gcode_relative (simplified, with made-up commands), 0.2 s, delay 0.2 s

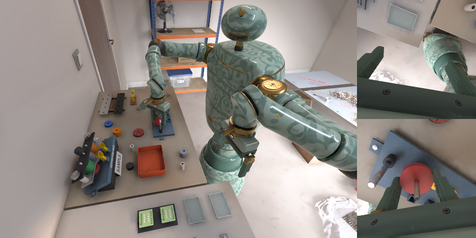R 443 -33 950, 0 0 -100, 61 -79 0, 55. L 301 380 1087, 0 0 -100, 0 -100 0, 110. Base. Camera 579 651 1528, -26 -73 -63, -95 32 2

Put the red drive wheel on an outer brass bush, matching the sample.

T1 G91 G1 X0.0 Y0.1 Z-0.7 A0.0 B0.0 C0.0 S46.7
